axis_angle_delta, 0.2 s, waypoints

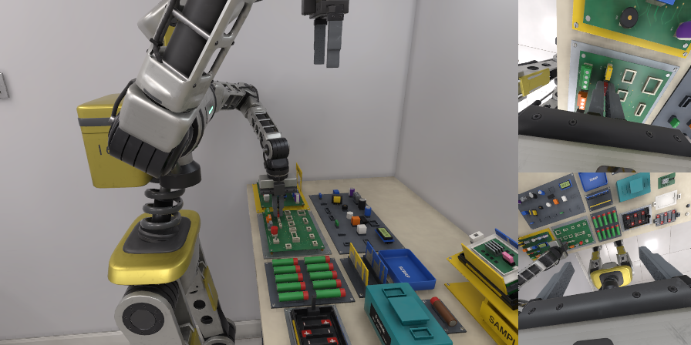R 339 -36 497, 0 0 -100, 0 -100 0, 110. L 270 248 33, 0 0 -100, 100 5 0, 5. Base. Camera 197 -693 523, 2 94 -35, 100 -3 -3

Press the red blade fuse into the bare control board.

right position: 0.0 0.0 -0.1
left position: 0.0 0.0 0.0; rotation: 0.91 0.35 0.24 0.1; gripper: 1.5
base: 0.0 0.0 0.0
